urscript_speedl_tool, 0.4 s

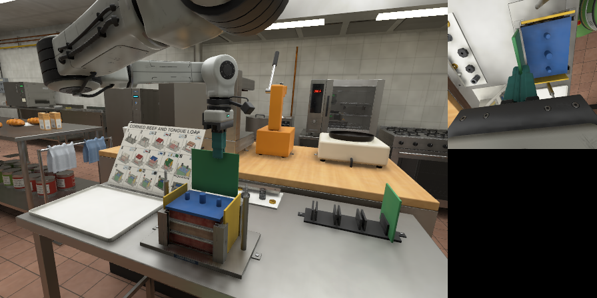R -10 157 635, 1 100 0, -39 0 -92, 4. Base. Camera 400, 1 22 98, 100 -3 0

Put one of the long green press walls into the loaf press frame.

speedl(in_tool([0.000, 0.000, 0.007, 0.00, 0.00, 0.00]), a=5)
rq_move(255)
set_base([0.000, 0.000, 0.000])
